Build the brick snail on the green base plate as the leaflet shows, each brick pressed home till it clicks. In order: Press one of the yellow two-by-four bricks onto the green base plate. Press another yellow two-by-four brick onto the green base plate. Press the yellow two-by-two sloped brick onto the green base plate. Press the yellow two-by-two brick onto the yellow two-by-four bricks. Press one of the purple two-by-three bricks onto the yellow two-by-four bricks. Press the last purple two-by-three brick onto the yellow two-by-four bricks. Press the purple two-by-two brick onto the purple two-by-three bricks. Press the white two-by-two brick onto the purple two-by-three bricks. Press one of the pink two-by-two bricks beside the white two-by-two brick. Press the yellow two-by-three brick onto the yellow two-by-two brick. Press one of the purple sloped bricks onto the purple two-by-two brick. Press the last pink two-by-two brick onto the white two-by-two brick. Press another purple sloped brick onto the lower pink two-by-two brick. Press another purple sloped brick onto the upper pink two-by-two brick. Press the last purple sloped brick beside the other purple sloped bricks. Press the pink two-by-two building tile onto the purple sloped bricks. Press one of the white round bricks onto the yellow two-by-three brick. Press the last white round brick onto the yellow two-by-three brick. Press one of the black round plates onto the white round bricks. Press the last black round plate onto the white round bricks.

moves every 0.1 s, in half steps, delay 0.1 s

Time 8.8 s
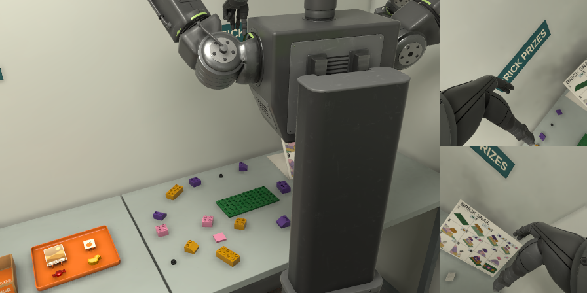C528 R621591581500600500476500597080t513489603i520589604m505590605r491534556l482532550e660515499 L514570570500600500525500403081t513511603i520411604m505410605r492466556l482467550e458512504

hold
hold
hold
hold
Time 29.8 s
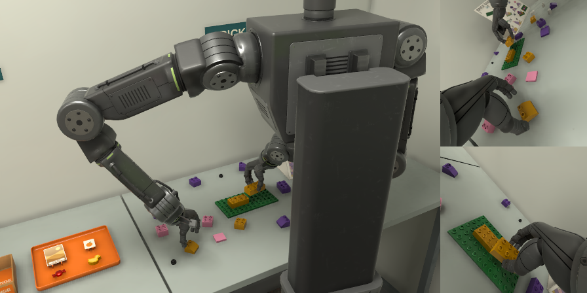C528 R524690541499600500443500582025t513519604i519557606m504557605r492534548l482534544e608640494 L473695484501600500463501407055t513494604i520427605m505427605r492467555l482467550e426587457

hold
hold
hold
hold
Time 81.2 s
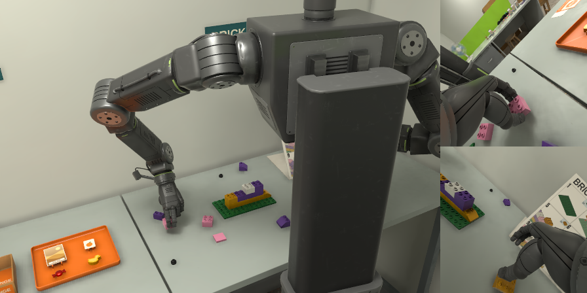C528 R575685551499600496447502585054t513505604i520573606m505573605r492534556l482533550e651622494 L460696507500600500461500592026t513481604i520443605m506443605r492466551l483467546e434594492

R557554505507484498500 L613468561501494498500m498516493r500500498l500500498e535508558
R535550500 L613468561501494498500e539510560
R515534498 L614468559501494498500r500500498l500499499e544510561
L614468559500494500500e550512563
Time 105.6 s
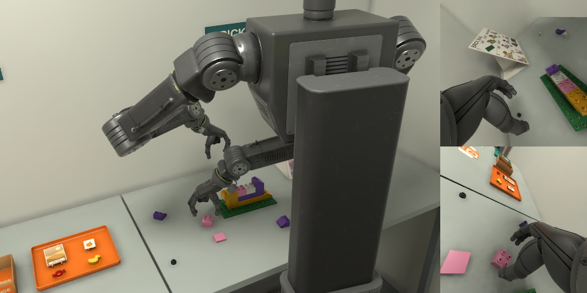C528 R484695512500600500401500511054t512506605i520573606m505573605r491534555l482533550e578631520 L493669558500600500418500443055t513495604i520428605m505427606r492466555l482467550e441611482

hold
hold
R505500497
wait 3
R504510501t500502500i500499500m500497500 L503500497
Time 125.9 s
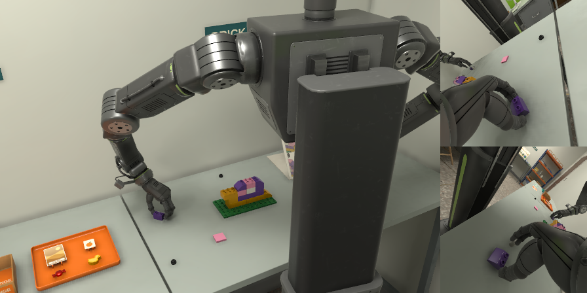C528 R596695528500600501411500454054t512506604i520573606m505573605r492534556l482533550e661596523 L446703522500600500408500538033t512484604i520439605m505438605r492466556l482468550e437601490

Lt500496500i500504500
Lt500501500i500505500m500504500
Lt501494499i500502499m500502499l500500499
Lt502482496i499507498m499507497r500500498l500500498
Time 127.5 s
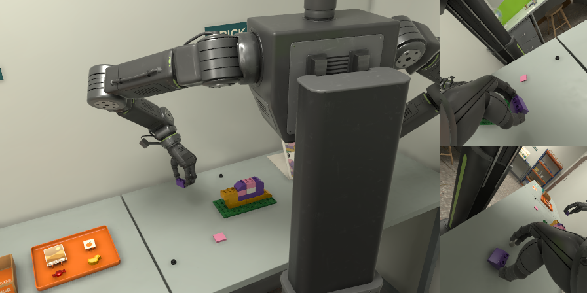C528 R596695528500600501411500454054t512506604i520573606m505573605r492534556l482533550e662596523 L472675528499600498425500566026t513481604i519442605m505442605r492466549l482467544e432586496

L636486528500540500500e560514591
L636490528501538498500e571520590
L636494528503536497500r499499499l500499499e580522589
L635500530503534497500e590528583
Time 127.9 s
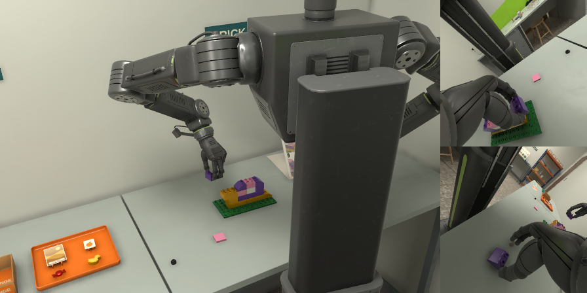C528 R596695528500600501411500454054t512506604i520573606m505573605r492534556l482533550e662596523 L491673533498600498440501580026t512481604i519443605m505442605r492466548l482466543e439588507

L631506529503532497500e597526579
L621512528503526497500e601516576
L605518525503520497500e598512565
L580526520502514499500
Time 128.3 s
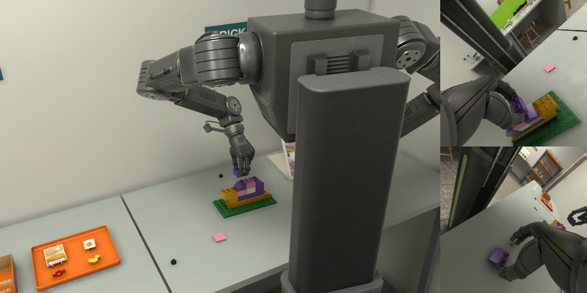C528 R596695528500600501411500454054t512506604i520573606m505573605r492534556l482533550e662596523 L515675539499600499456500590026t512481604i519443605m505442605r491465547l482465543e459592524

L554528514502510499500
L529522507
hold
hold
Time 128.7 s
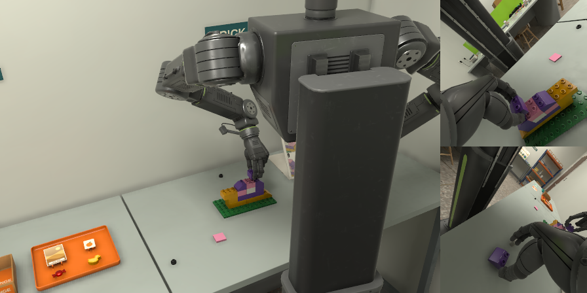C528 R596695528500600501411500454054t512506604i520573606m505573605r492534556l482533550e661596523 L522679541500600500460500592026t512481604i519443605m505442605r491465547l482465542e466594527

L499500498500500500500
hold
hold
hold
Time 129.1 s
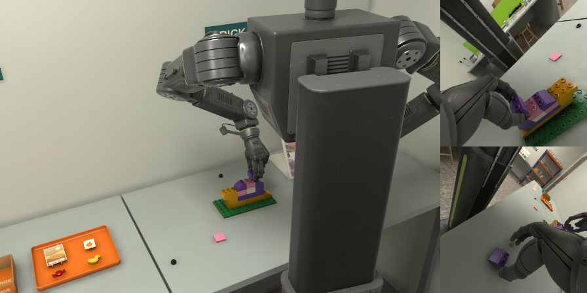C528 R596695528500600501411500454054t512506604i520573606m505573605r492534556l482533550e661596523 L522679541500600500460500592026t512481604i519443605m505442605r491465547l482465542e467595527

hold
hold
L497500497
hold
L497500497
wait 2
L496500499
L493502502502498501500
L491506503
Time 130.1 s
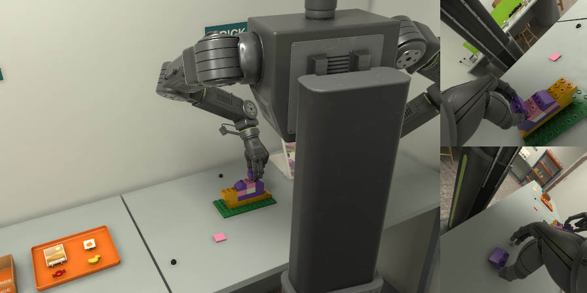C528 R596695528500600501411500454054t512506604i520573606m505573605r492534556l482533550e661596523 L522679541500600500460500592026t512481604i519443605m505442605r491465547l482465542e467595527

L493506502
L496508499
L501506496
L499506496
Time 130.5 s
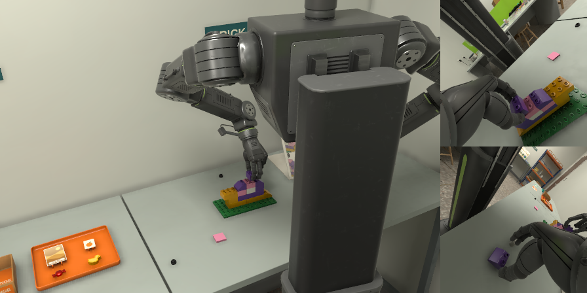C528 R596695528500600501411500454054t512506604i520573606m505573605r492534556l482533550e661596523 L521680542499600500459499591026t512481604i519443605m505442605r491465547l482465542e467595526

hold
L496502499
L498500501
L501500502
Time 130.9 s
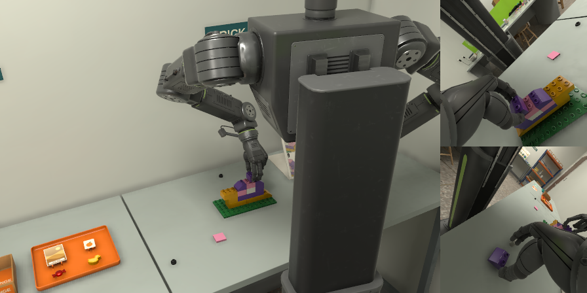C528 R596695528500600501411500454054t512506604i520573606m505573605r492534556l482533550e661596523 L521681542499600500459499591026t512481604i519443605m505442605r491465547l482465542e467596526

L504500499
L506500495
L502500492
L498500491
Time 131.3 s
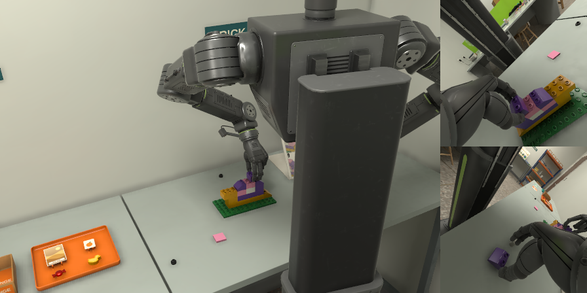C528 R596695528500600501411500454054t512506604i520573606m505573605r492534556l482533550e661596523 L521681542499600500459499591026t512481604i519443605m505442605r491465547l482465542e468596526

L496500493
L495500496
L494502500
L496510501
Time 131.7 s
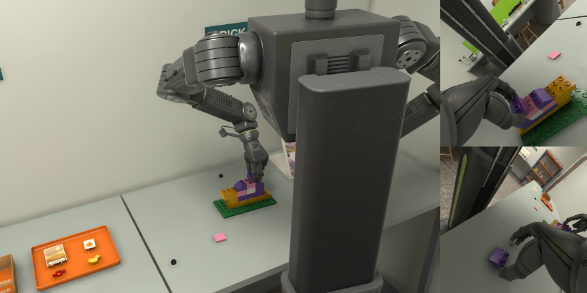C528 R596695528500600501411500454054t512506604i520573606m505573605r492534556l482533550e661596523 L521681541499600500459499591026t512481604i519443605m505442605r491465547l482465542e467596526

L498518499
L498520499
L498516499
Lm500513496r500499500
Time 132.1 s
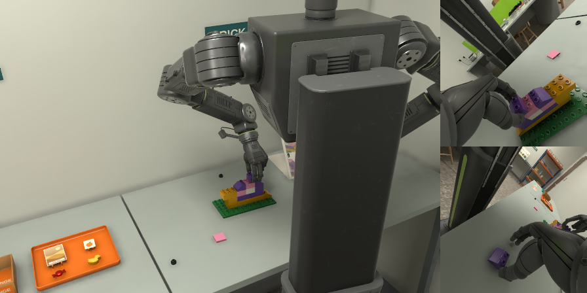C528 R596695527500600501411500454054t512506604i520573606m505573605r492534556l482533550e661596523 L521683541499600500459499591026t512481604i519443605m505443604r491465547l482465542e468597526

hold
hold
R483492516 L498508499t501484496i499508498m499507498
R467484532 L498504499t499500500i500501500m499500500r500501500
R446476555 L498502499t500501500i500499500m500499500
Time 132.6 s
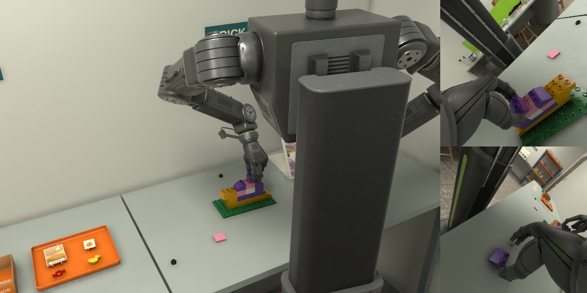C528 R595695528500600501411500454054t512506604i520573606m505573605r492534556l482533550e661597524 L521683542499600500459499591026t512481604i519442605m505442605r491464547l482465542e468597526

R433468570 L498496499t500501500i500499500m500499500
R424464582 L499472498t500501500i500498500m500498500e491478508
R419460584 L502442499500498500500t500502500i500498500m500498500
R418460586e445512559 L514412502502488499500t500509500i500492500m500492500r500500502l500501501
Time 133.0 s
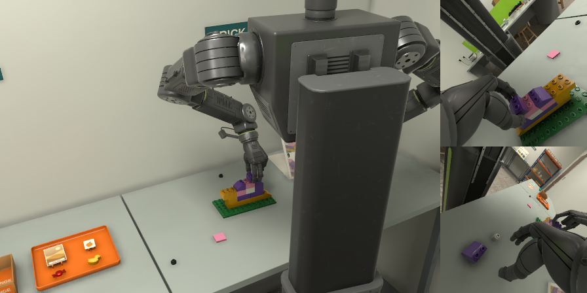C528 R586691538500600500411500454054t512506604i520573606m505573605r492534556l482533550e657599529 L521682542499600500459499591031t512483604i519440605m505440605r492465547l482465542e467597526

R419460584 L529398507504474499500t501512500i500487500m500487500r500501503l500501504
R425466578 L563420513507456498500t501509500i500490500m500490500
R434472568500502500500 L596458514509440497500r500501505l501501505e511486512
R447486551 L620498498509430497500e533508514
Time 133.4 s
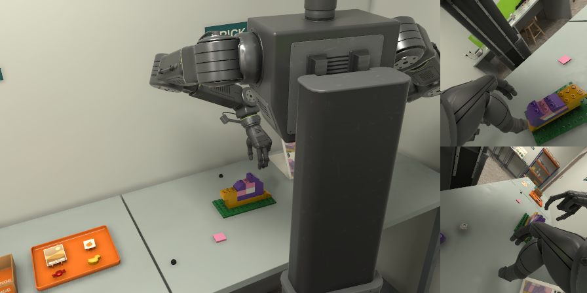C528 R573685553500600500411500454054t512506604i520573606m505573605r492534556l482533550e648601538 L525667543499600503448497586052t512493604i519429605m505429605r492466550l482466545e463588528

R461498539 L627524481507426498500i500499500l501501503e544516515
R477502522500500500500 L628538461502426499500r500500502
L626546450499426498500r500500502l500500501
L625548445497426497500e564548502
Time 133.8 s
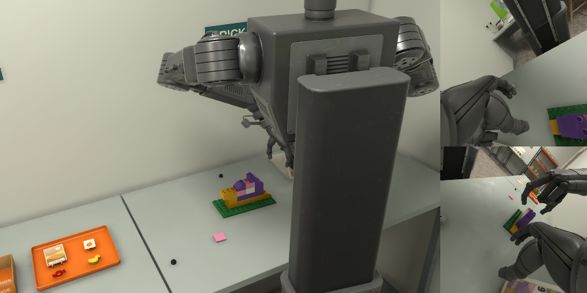C528 R565683560500600500411500455054t512506604i520573606m505573605r492534556l482533550e641603542 L545669543497600506419494558054t513495604i520427605m505428605r492466554l482468549e469590530

R499500498 L624548447495424494500e567564493
L626548450494424492500e568586476
L626550454495424490500e569606456
L628550461497426491500e575622431
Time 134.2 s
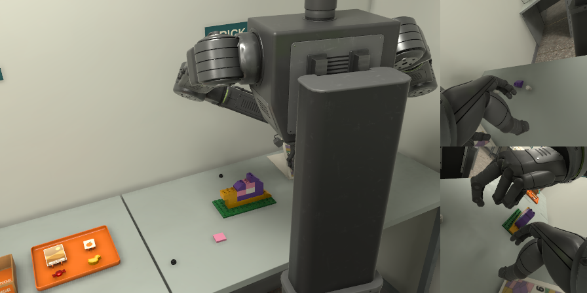C528 R565684561500600500411500455054t512506604i520573606m505573605r492534556l482533550e640603543 L568678534497600501401496515055t513495604i520427605m505428605r492466555l482467550e483603529

L627552467500426494500
L614554474501430496500e589628389
L599554477503436497500e591614377
L570554483502450499500e577592383
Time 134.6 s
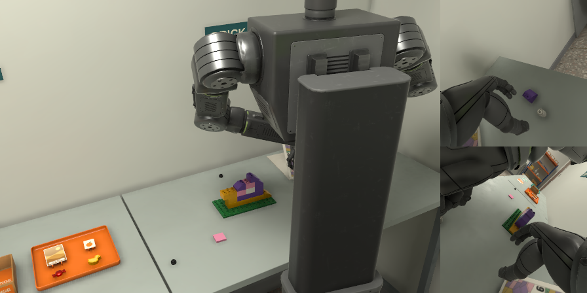C528 R565684561500600500411500455054t512506604i520573606m505573605r492534556l482533550e640603543 L587686529500600499402499479055t513495604i520427605m505428605r492466555l482467550e494618518

L543552488504462499500e563564400
L521538492504478501500e538538434
hold
hold
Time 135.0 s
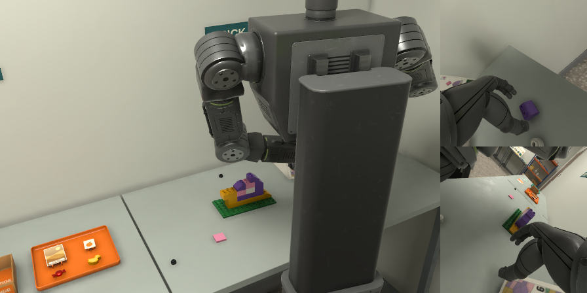C528 R565684561500600500411500455054t512506604i520573606m505573605r492534556l482533550e640603543 L597694527500600500410500456055t513495604i520427605m505428605r492466555l482467550e505631500

hold
hold
L499500498500500500500
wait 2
L499500498
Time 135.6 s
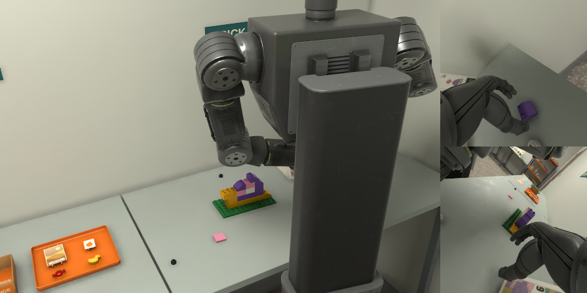C528 R565684561500600500411500455054t512506604i520573606m505573605r492534556l482533550e640603543 L597695527500600500411500455055t513495604i520427605m505428605r492466555l482467550e506631500

Le500492513
Le499478537
Le501464559
Le504454570
L499502498t500496500i500504500m500503500e509452567
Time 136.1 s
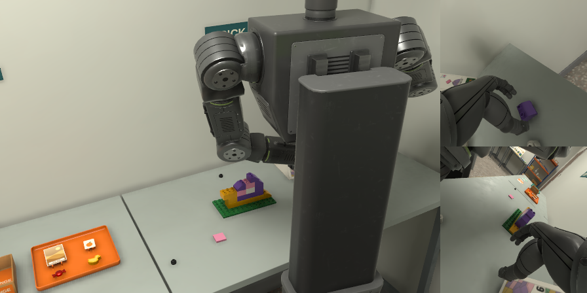C528 R565684561500600500411500455054t512506604i520573606m505573605r492534556l482533550e640603543 L597695527500600500411500455055t513495604i520427605m505428605r492466555l482467550e505629504

L501512498500502500500t500494500i500505500m500505500e516464544
L501524498500506500500i500505500
L502534499t500495500i500505500m500505500
L501536498t500496500i500505500m500505500
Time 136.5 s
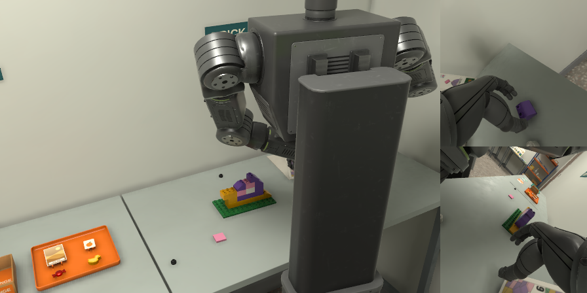C528 R565684561500600500411500455054t512506604i520573606m505573605r492534556l482533550e640603543 L597697527500600500410500456046t513490604i519432605m505432605r492466555l482467550e507623512

L501532496500502500500t500496500i500505500m500505500
L499524498t500496500i500505500m500505500
Lt500496500i500505500m500505500
Lt500496500i500505500m500504500
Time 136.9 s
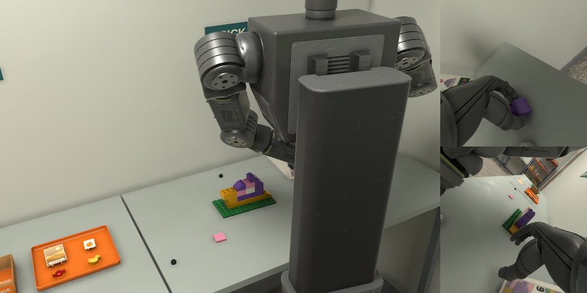C528 R565684561500600500411500455054t512506604i520573606m505573605r492534556l482533550e640603543 L597703527500600500409500458034t513485604i519438605m505438605r492466555l482467550e510624510

Lt500496500i500505500m500504500
Lt500501500i500505500m500505500
Lt500494499i500503499m500502499
Lt501481496i499507498m500507498r500500498l500499498
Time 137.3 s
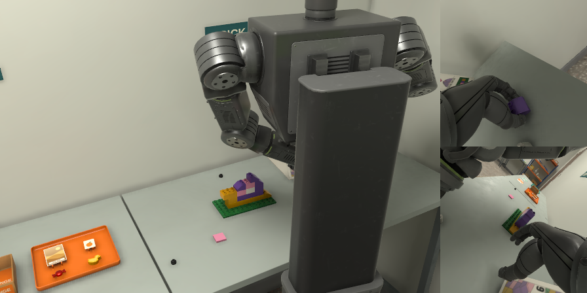C528 R565684561500600500411500455054t512506604i520573606m505573605r492534556l482533550e640603543 L597703527500600500409500458029t513484605i520442606m505442605r492466555l482467550e510624510

Lt503469490i499511496m500510495l501500498
L499494498500502500500t503469489i498514496m499513495r500500497l501500498
L494472498500508500500t503469488i498516495m499515494l501500498e482496511
L484448499500518500500i498517495r500500498e461490520
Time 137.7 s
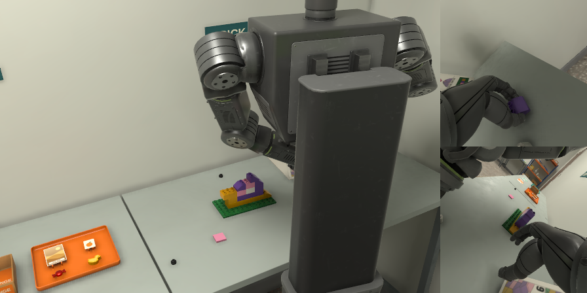C528 R565684561500600500411500455054t512506604i520573606m505573605r492534556l482533550e640603543 L597703527500600500409500458026t513480604i519442605m505442605r492466553l483467548e510624511

L455430503501538502500r500500498l500500498e430478538
L423424506503558503500r500500498l500500498e407460552
L395430510505572504500e394440562
L378438510505580504500r500500498l500500498e397414574
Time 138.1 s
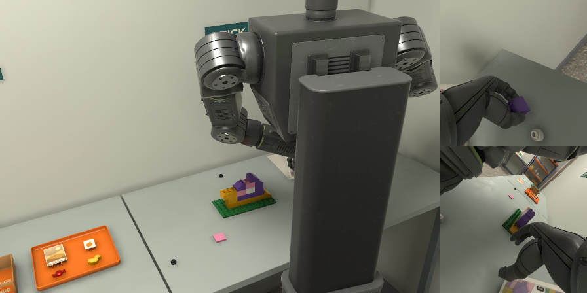C528 R565684561500600500411500455054t512506604i520573606m505573605r492534556l482533550e640603543 L592694528499600501403499474026t513480604i519442605m505442605r492467551l482467546e501621515

L372446510505582504500e407396573
L367450511504584501500e410404557
L367450512502582501500r500499499l500499499e411418534
L365450512500582500500
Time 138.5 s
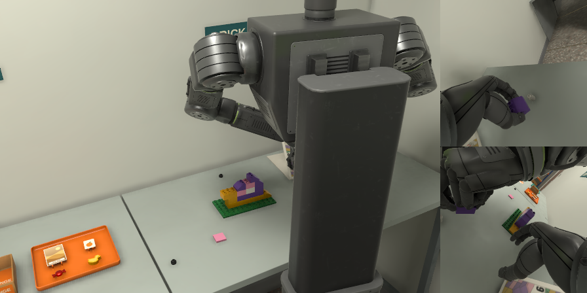C528 R565684561500600500411500455054t512506604i520573606m505573605r492534556l482533550e640603543 L569683530499600506403497525026t513480604i519442605m505442605r492467549l482467544e480604527

L365450512498584499500
L365450512496584499500
L367452512492584500500r500499499l500499499
L366456514491580502500
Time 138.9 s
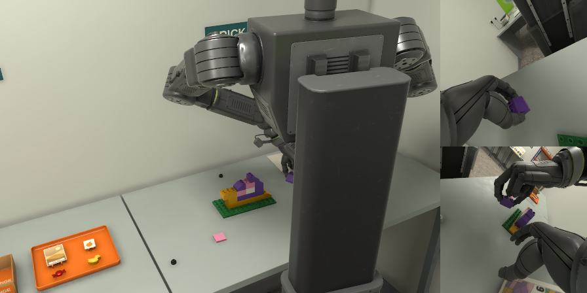C528 R565684561500600500411500455054t512506604i520573606m505573605r492534556l482533550e640603543 L550676532502600506421497561026t513480604i519442605m505442605r492466548l482466543e470598527

L365462518493572504500e460450501
L367474521494556507500e464450502
L379494522496536507500r499499499e464464494
L400518520e472490488
